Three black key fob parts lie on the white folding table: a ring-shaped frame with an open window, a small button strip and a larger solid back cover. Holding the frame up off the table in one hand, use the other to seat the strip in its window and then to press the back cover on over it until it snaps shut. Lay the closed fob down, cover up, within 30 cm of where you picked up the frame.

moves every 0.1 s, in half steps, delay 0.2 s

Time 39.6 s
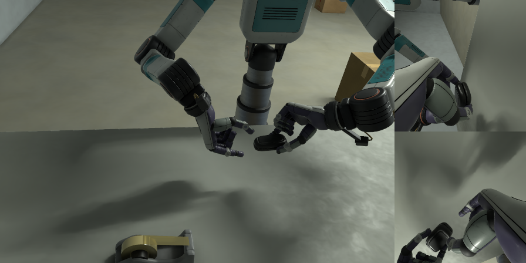C536 R536619401597524504477596481027t515516622i515580623m506536587r491532578l482532570e474604482 L556619403430568480527500404019t513483622i515431623m507467577r492471568l483469561e638572452

R506508506500528475500
R506508506500526477500
R506508506499522478500
R506508506500516483500
R505506504499512489500
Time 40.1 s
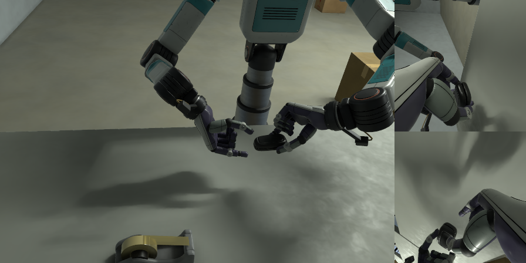C536 R537620402598501479496599487027t515516622i515580623m506536587r491532578l482532570e477613495 L556619403430568480527500404019t513483622i515431623m507467577r492471568l483469561e638572452

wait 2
R500502500500500500500
hold
R502502501i499499500
R511500498t500504500i499495500
R523498493i500496500
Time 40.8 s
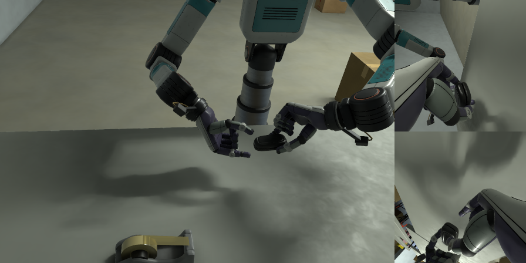C536 R538621402595492470504599486027t515516622i515580623m506536587r491532578l482532570e479616501 L556619403430568480527500404019t513483622i515431623m507467577r492471568l483469561e638572452

R536498489i500498500
R540496488i500498500
R533498490i500495500
R524498491t500502500i500493500
R514502496t500504500i500493500
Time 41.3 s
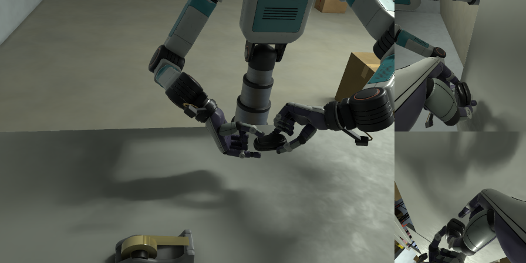C536 R545620400595492470504599486022t515519622i515576623m506536587r491532578l482532570e483617497 L556619403430568480527500404019t513483622i515431623m507467577r492471568l483469561e638572452

Rt500505500i500493500
Rt500505500i501493499 Lt498492498i501507499m500500499
Rt500505500 Lt499493499i501505500l501500500
Rt500505500 Ll501500501
Rt500500499i500501500 Lt499492499i501506499
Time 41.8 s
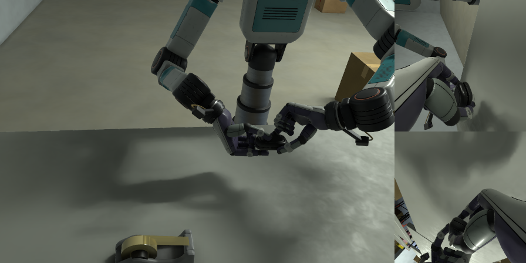C536 R548620399595492470504599486011t515524622i515565623m506536586r491532578l482532570e484617496 L556619403430568480527500404019t514484622i515431623m507467577r492471568l483469561e638572452

Lt499491499i501507499r500500498l501500500
Ri499502501 Lt499490498i501508498m500500498r500500497l501500499
Lt499488498i501509499m500500497r500500496l501500498
Lt500487498i501510499m500500496r500500496l501500498
Ri500497500 Lt500486497i501512498m500500496l501499498
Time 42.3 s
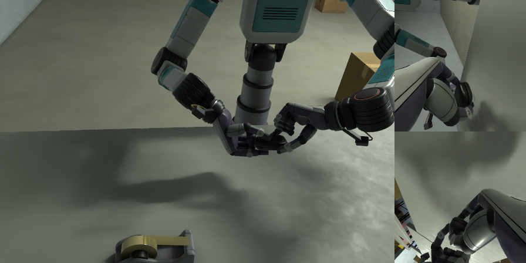C536 R548620399595492470504599486010t515525622i516564622m506536586r491532578l482532570e484617496 L556619403430568480527500404019t514484622i516432623m507467575r492471568l483470560e638572452

Ri501496499 Lr500500497
Ri501495499 Lt500488498i501510498
Ri500499500 Lt500489498i501509498l501500500
Ri499503501 Lt499493499i500505499m500500501l501500501
Lm500500503r499500501l501500503
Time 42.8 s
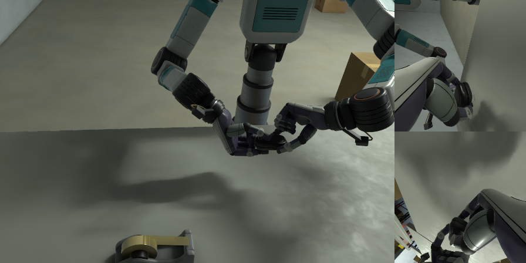C536 R548620399595492470504599486008t515525622i516561622m506536585r491532578l482532570e484617496 L556619403430568480527500404019t513483622i515432623m507467570r492471564l483469557e638572452

Ri500498500 Lt500491499i501507499
Ri501496499 Lt499492499i501506500
Ri501495499 Lt499493499i501505500m500500502r500500501l501500502
Li501506499l501500502
Rt500503499i499501500 Lt500491499i501507499
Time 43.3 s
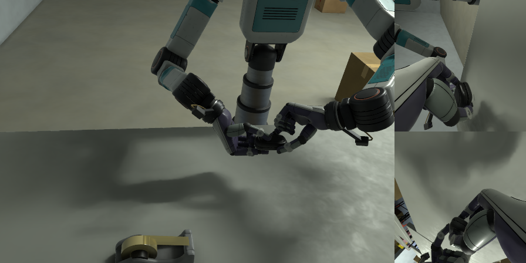C536 R548620399595492470504599486008t515525622i516561622m506536585r491532578l482532570e484617496 L556619403430568480527500404019t513484622i515431623m507467573r492471566l483469559e638572452

Rt501514496i501490497m500500498r500499497l501500498 Lt500492499i501506499r500500499
Rt503525491i504478492m500498496r500499496l501499496 Lt500493499i501505499r499500499
Rt504530487i506472488m500498496r500499496l502499496 Lt500492499i501506499
Ri505472488m500498496r500499496l502500496 Lt500493499i500505499m499500501r499500500l501500502
Rt503528488m500499496r500499496l502500496
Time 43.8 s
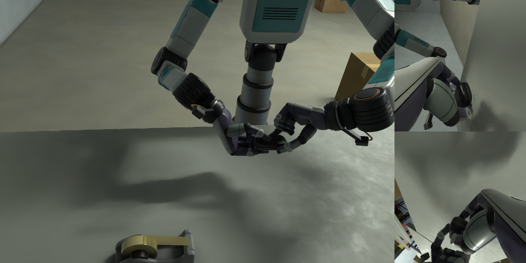C536 R549620399595492470504599486004t515528621i516559621m506535583r491531576l482532568e484617496 L556619403430568480527500404019t513484622i516431623m507467575r492471567l483469560e638572452

Ri505471487m501499496r500499496l501499496 Lm500500501
Ri505471487m501499496r500499496l500499496 Lt501493499m500500501
Rm500499496r500499496l500500497
Rm500499496r500499496l500500497
Rm500499496r500499496
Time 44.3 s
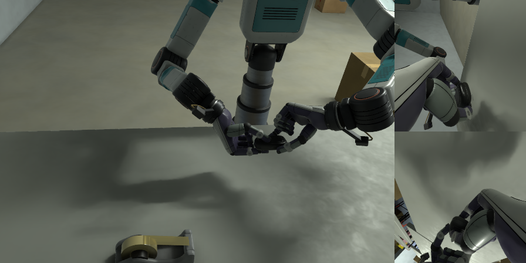C536 R549620399595492470504599486001t515529620i517558622m507533577r492530571l484530561e484617496 L556619403430568480527500404019t513484622i516431623m507467576r492471568l483470561e638572452

Rm500500497r500500496l500501498
Rt502516494i503484494m500500499r500500499l500501500
Rt500502500i500498500m500500502r500500502l500500501
Rt500499500i499500500 Lt501492499
Ri499500500 Lt502491499i501506500m500500499
Rt500500499i499500500 Lt501493499i500505500
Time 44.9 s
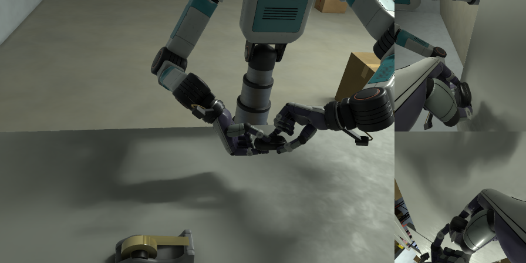C536 R549620399595492470504599486002t515529621i518559622m507532572r492529567l483531558e484617496 L556619403430568480527500404019t513484622i516431623m507467576r492471568l483470561e638572452

Rt500499500i500501500
Rt500496500i500504501 Lm500500501
Rt500492501i499512501m500502506r500501504l500500506
Rt500491501i499514501m499503509r500502507l499501507
Rm500501504
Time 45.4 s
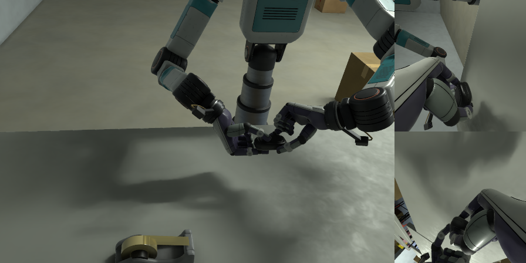C536 R549620399595492470504599486006t515526621i516562622m507532574r492528568l483531558e484617496 L556619403430568480527500404019t514483622i515431623m507467576r492471568l483470561e638572452

Rt500498501i500505500m500501503r499502505l500501507
Rt500501500m500501503l500501506
Rm500503505
Rt500501500m500502504
Rm499502504
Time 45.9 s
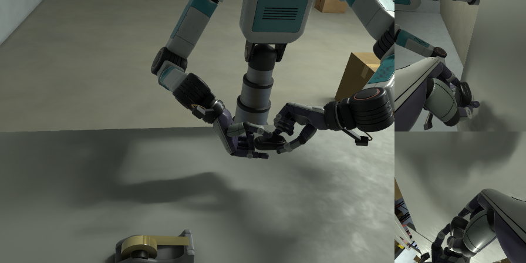C536 R549620399595492470504599486022t515518622i515576623m507534582r491531577l482532569e484617496 L556619403430568480527500404019t514483622i515431623m507467576r492471568l483470561e638572452

Rm499501504
Rm499501504
Rm500501503
hold
hold
